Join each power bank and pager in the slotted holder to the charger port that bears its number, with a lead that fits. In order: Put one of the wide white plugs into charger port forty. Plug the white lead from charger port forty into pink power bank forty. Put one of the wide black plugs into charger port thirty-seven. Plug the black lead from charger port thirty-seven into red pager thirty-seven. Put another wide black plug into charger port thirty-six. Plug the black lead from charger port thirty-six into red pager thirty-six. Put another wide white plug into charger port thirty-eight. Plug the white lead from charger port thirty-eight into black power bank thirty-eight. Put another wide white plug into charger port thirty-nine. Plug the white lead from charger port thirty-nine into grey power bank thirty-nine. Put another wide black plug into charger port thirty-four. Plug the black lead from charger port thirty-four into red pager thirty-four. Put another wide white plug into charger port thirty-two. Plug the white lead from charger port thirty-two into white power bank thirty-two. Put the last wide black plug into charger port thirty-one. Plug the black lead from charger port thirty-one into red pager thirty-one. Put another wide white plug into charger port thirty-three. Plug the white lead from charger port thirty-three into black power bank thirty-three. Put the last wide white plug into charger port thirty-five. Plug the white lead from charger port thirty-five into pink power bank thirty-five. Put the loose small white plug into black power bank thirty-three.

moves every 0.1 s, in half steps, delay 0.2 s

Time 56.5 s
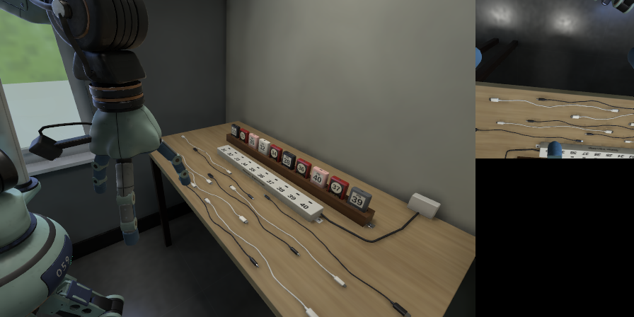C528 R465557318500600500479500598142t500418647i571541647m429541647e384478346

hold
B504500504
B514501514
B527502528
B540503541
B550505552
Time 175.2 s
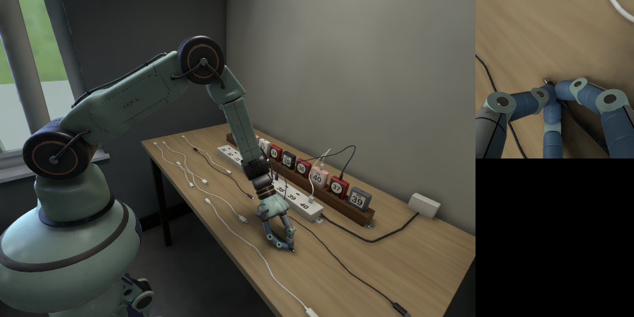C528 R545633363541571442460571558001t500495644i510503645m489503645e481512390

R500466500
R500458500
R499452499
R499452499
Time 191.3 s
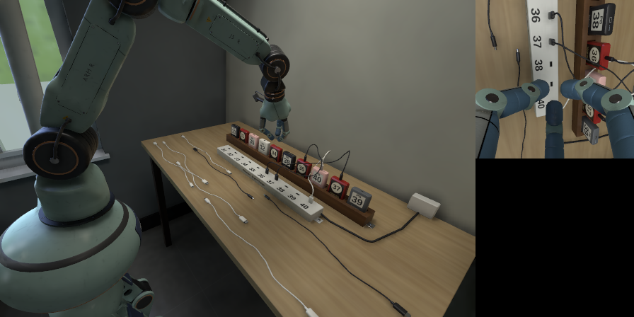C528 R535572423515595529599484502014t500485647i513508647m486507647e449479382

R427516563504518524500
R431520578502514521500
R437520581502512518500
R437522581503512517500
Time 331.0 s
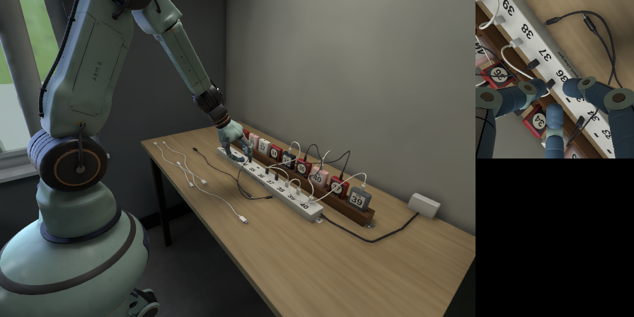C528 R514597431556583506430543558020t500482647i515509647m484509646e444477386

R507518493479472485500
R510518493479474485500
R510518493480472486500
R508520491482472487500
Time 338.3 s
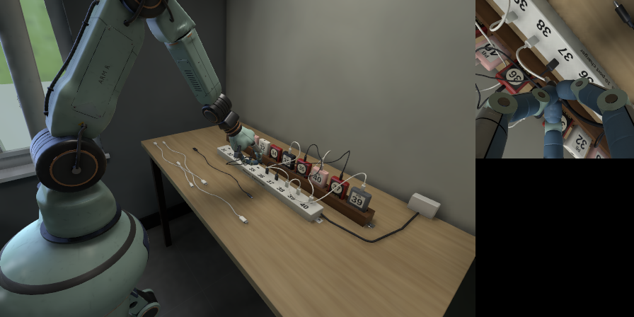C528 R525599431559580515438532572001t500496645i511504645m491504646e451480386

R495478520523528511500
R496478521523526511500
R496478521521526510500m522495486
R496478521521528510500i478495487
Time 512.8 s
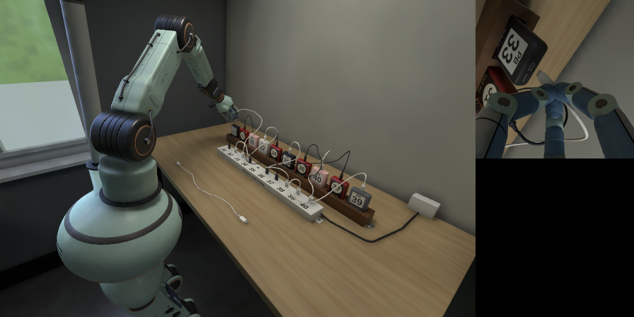C528 R502596548553571547555430545000t500493646i506503648m494503648e453499452

hold
hold
hold
hold
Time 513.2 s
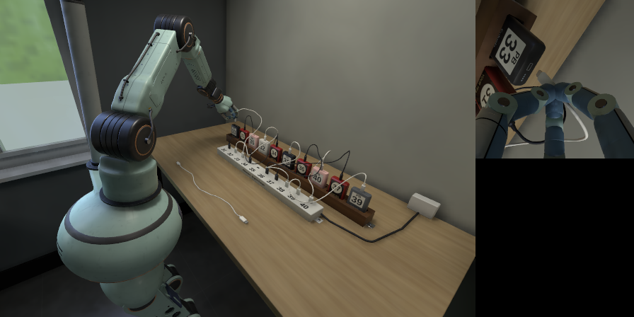C528 R502596548553571547555429544000t500494646i506503648m493503648e453499452

R504506501499508499500
R507512501496516499500
R504514501496512499500
R500512500
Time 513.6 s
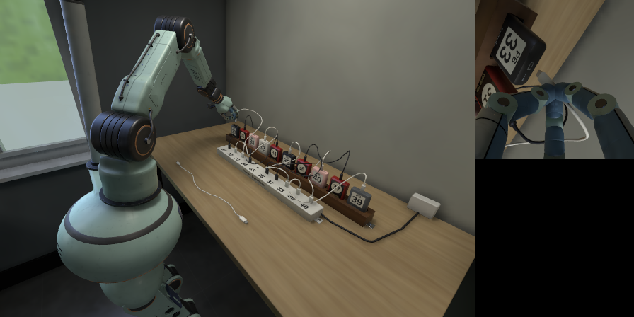C528 R503598548556571543557429542000t500493646i506503648m494503648e452501454

R499508499
hold
hold
hold
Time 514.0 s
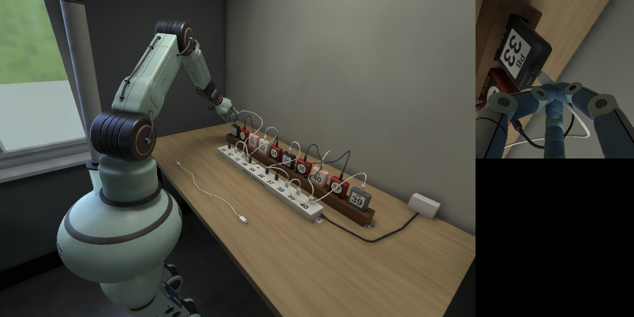C528 R503600548557571541557430542000t500494646i506503648m493503648e452502455

hold
hold
hold
hold
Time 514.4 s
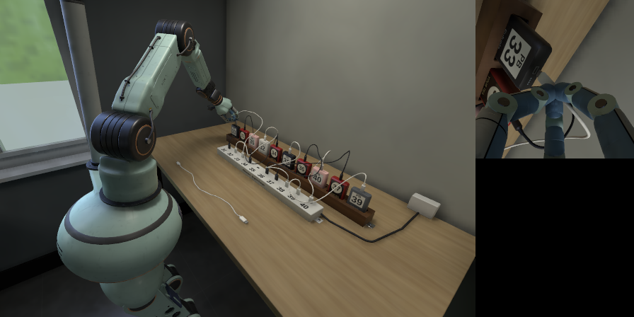C528 R503600548557571541557430542000t500494646i506503648m493503648e452502455

R501502501
hold
R500504500
R500506500
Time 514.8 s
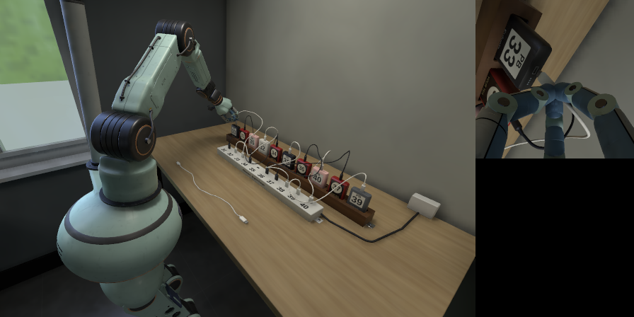C528 R503600548557571541557430542000t500493646i506503648m493503648e452502455

R500506500
R500504500
hold
hold
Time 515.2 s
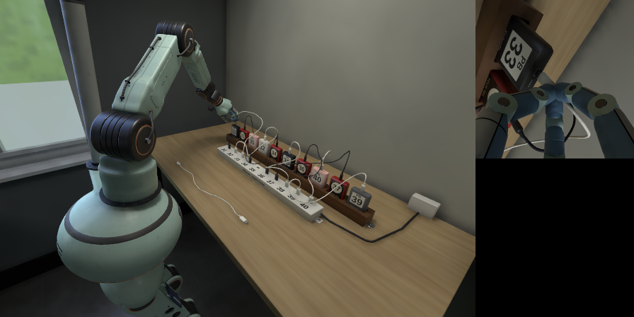C528 R503601548557571541557429542000t500494646i506503648m493503648e452503456

R500498500
R500492500
R500492500
R499496499
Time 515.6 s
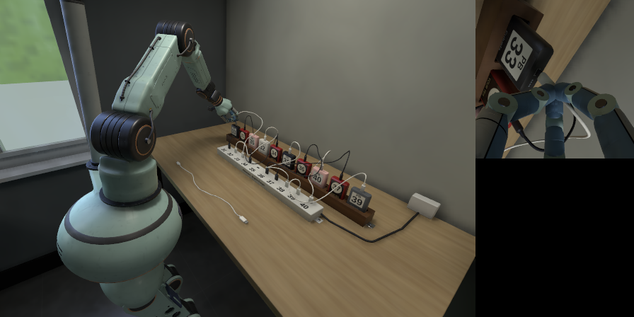C528 R503600548557571541557430542000t500494646i506503648m493503648e452502455

R499502499
R500506500
R500508500
R500506500
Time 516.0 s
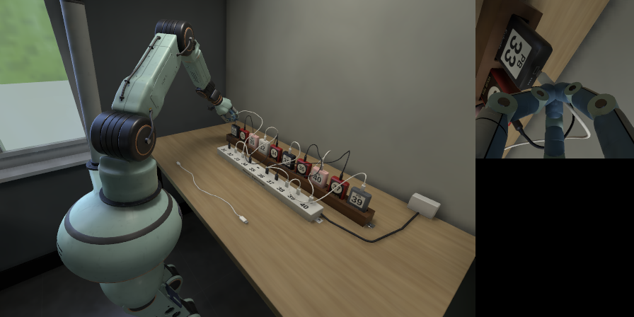C528 R503600548557571541557430542000t500494646i506503648m493503648e452502455

hold
hold
R500504500
R499506499
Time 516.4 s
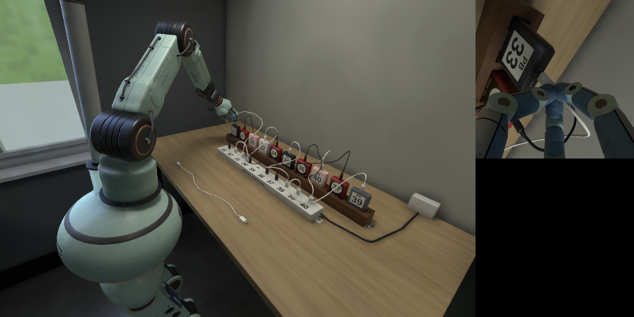C528 R503601548557571541557429542000t500494646i506503648m493503648e452503456

R499508499
R499512499
R499518499
R497520497
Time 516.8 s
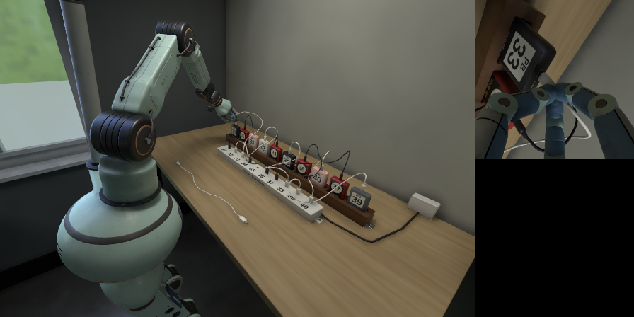C528 R503601548557571541557429541000t500494646i506504648m493504649e452503456

R500520497m511493493
R500520497i490493494
R500522497
R500524497
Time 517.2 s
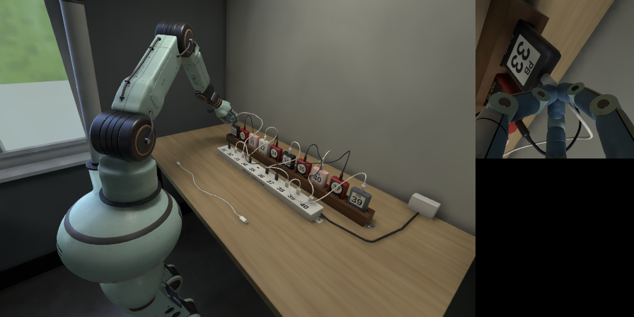C528 R502603548558570542557429541000t500495646i507506648m493506649e452503456

R499522499
R499522501
R501520504t500502499
R504520504
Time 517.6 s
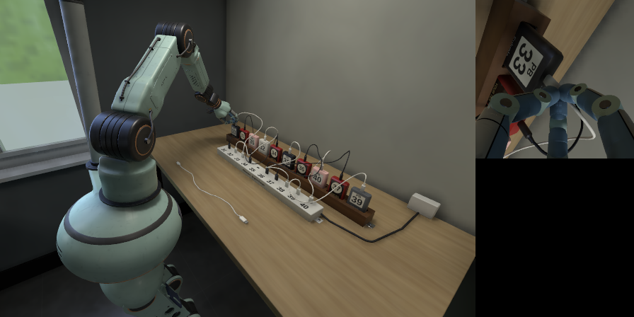C528 R502603547558570542557428541001t500497645i507509649m493509649e452504457

R504516501
R503512500
R504504501
R504496501
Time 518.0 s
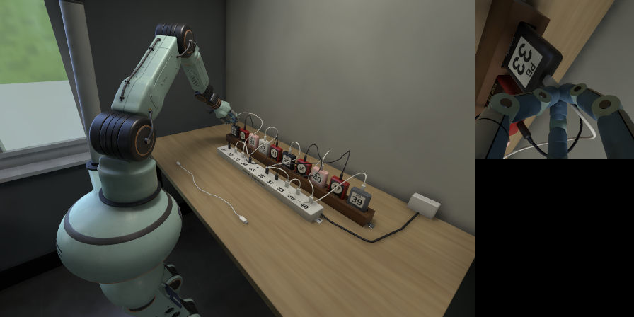C528 R502603548558570542557429541000t500497645i507508649m493508649e452504457

R504494501
R504494501
hold
Rt500505497i489493493m511493493
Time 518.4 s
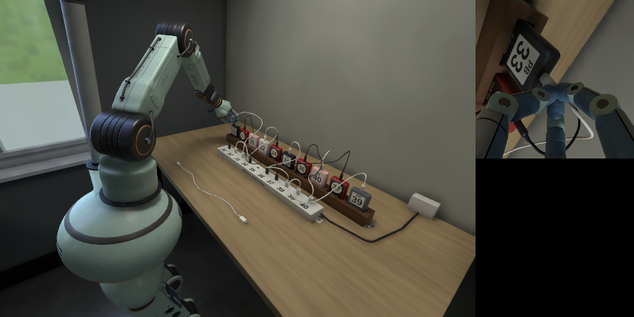C528 R502602548557571541557429542000t500495646i506504648m494505648e452503456

Rt500506497i488493493m512492493
R497502500t500507497i487492492m514492492
Rt500508496i486492491m515491491
Ri487492491m513492491
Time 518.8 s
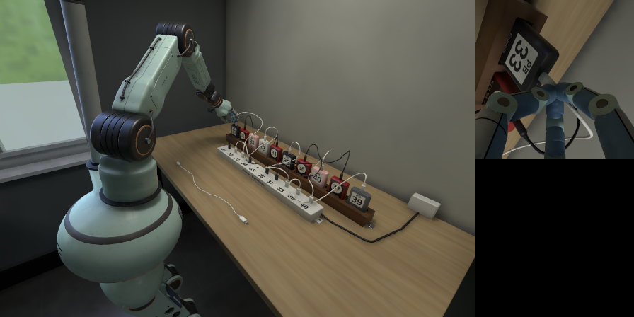C528 R503602548557571541557430542000t500494646i506504648m494504648e452503456

Rt500505498i490494494m510494494
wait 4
Rt500502498i494496495m506496495
Rt500496499i501500497m499500497
Rt500492500i506503498m494503498
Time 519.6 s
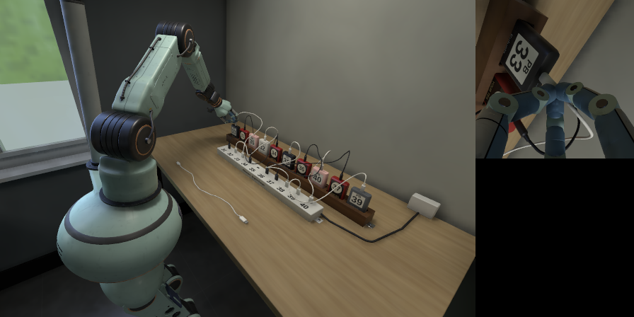C528 R502602548557571541557430542000t500494646i506504648m494504648e452503456

Rt500492501i506504499m493504499
Ri506504500
Ri503502500
Ri501501500m499500500
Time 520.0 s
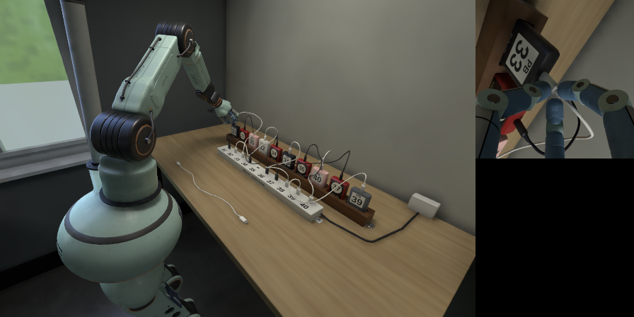C528 R502602548557571541557430542011t500486646i512507646m488507646e452503456

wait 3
R499498499
R496494496
R489486492
R483478486
R474468481
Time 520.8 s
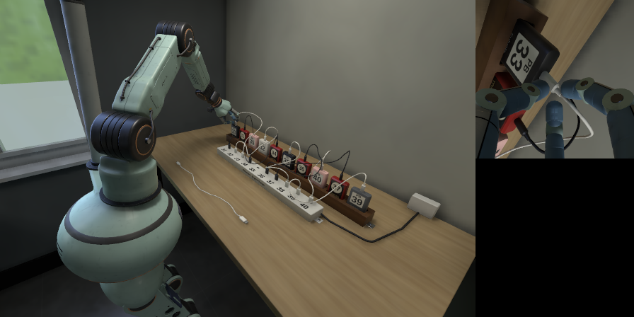C528 R502602548557571541557430542015t500485647i513508646m486507646e452503456

R466458475
R456446468
R450440462
R443440458
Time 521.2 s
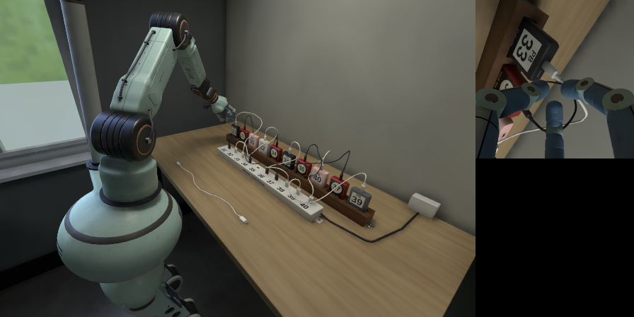C528 R497595544557571541557429542015t500485647i513508646m486507646e449496451

R437444456
R433456451
R429468447
R424480446
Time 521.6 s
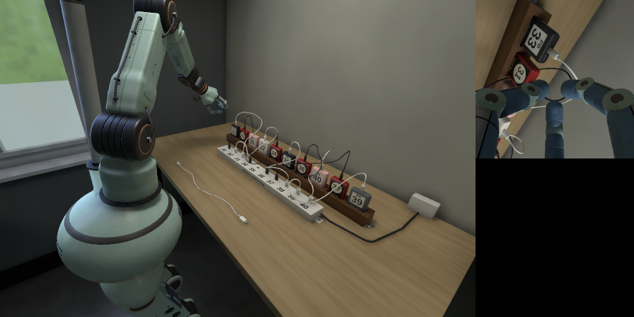C528 R483581534557571542557429542015t500485647i513508646m486507646e441483437

R424488446
R423492444
R423494444
R440496456
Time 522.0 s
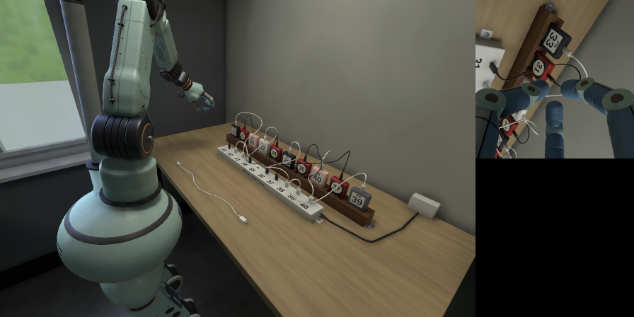C528 R468577523557571542557429542015t500485647i513508646m486507646e436478430

R471500478
hold
R500502503
hold
